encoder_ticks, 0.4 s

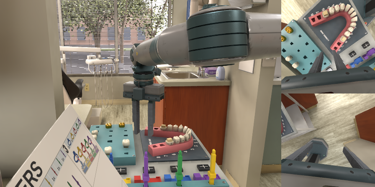R joints 100 48 -83 125 -76 98 -101, 476 -213 228, 0 0 -100, 0 -100 0, 128. L joints 90 60 -99 107 87 -81 -43, 565 373 54, 0 0 -100, -100 0 0, 40. Torso joints 750. Base. Camera 246 1055 374, 42 -87 -24, -90 -44 0
3186,2589,1106,3472,1183,3162,900,128,3071,2732,916,3266,3041,1129,1563,40,750,0,0,2048

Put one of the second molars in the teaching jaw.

3187,2588,1107,3472,1184,3162,900,128,3079,2709,906,3164,3058,1140,1717,40,750,0,0,2048
